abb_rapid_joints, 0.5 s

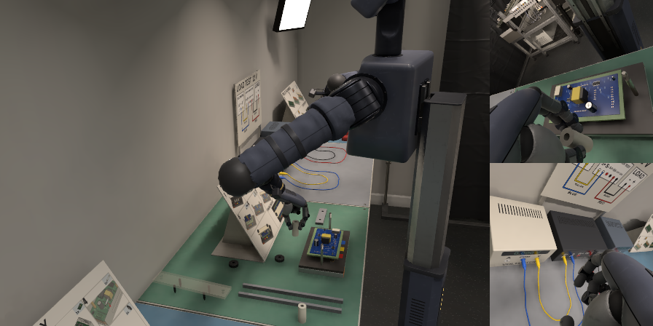R joints 16 83 -28 138 40 -82 84, 411 -360 312, 1 0 -100, 88 -48 1, 24, tips 16 20 106, 16 74 107, 6 43 74, -10 40 66, -21 39 59. L joints 55 45 -97 112 92 -58 -79, 280 108 119, 1 -1 -100, 72 69 0, 14, tips 15 -32 125, 24 -60 125, 6 -62 125, -10 -41 58, -21 -40 52. Torso joints 929. Base. Camera -251 1221 822, 50 -78 -36, -85 -53 -5
T_ROB_R: MoveAbsJ [15.8,82.9,-27.7,138.1,39.6,-81.5,83.7], vmax, fine, tool0;
T_ROB_R: g_MoveTo 23.7;
T_ROB_R: Set_thumb [16.0,19.8,106.1];
T_ROB_R: Set_index [16.4,73.7,107.5];
T_ROB_R: Set_middle [6.1,43.3,74.2];
T_ROB_R: Set_ring [-9.8,40.1,66.0];
T_ROB_R: Set_little [-21.1,39.5,59.1];
T_ROB_L: MoveAbsJ [54.7,45.4,-97.0,111.9,91.6,-57.8,-79.2], vmax, fine, tool0;
T_ROB_L: g_MoveTo 13.7;
T_ROB_L: Set_thumb [15.0,-32.3,124.6];
T_ROB_L: Set_index [24.0,-59.9,125.4];
T_ROB_L: Set_middle [6.0,-62.0,124.9];
T_ROB_L: Set_ring [-9.6,-41.0,57.8];
T_ROB_L: Set_little [-21.3,-40.2,52.3];
Set_torso [929.0];
Set_base [0.0,0.0,0.0];

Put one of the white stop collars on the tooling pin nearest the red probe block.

T_ROB_R: MoveAbsJ [15.7,82.7,-27.9,138.1,39.3,-81.5,83.8], vmax, fine, tool0;
T_ROB_R: g_MoveTo 23.9;
T_ROB_R: Set_thumb [16.0,19.9,106.1];
T_ROB_R: Set_index [16.2,73.6,107.5];
T_ROB_R: Set_middle [6.1,43.3,73.6];
T_ROB_R: Set_ring [-9.9,40.1,65.7];
T_ROB_R: Set_little [-21.2,39.6,58.7];
T_ROB_L: MoveAbsJ [57.7,48.7,-104.1,130.3,86.0,-69.4,-84.8], vmax, fine, tool0;
T_ROB_L: g_MoveTo 0.0;
T_ROB_L: Set_thumb [17.0,-45.3,120.6];
T_ROB_L: Set_index [23.0,-53.0,123.4];
T_ROB_L: Set_middle [6.1,-56.1,123.0];
T_ROB_L: Set_ring [-10.2,-43.6,55.6];
T_ROB_L: Set_little [-21.2,-40.7,51.4];
Set_torso [930.5];
Set_base [-0.1,0.0,0.0];
